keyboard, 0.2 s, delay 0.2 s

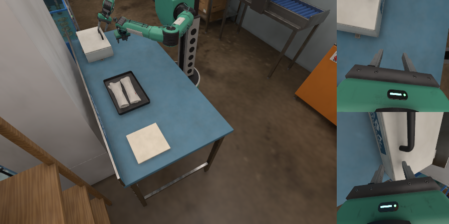R -615 864 1599, -45 86 -24, -75 -51 -41, 53. L -370 797 1302, -25 85 46, 88 1 47, 56. Base. Camera 967, -1 80 60, 100 1 0

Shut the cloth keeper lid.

R> d16 r17 w6 i1 l1 z12 L> d14 r7 s2 k1 l1 z11
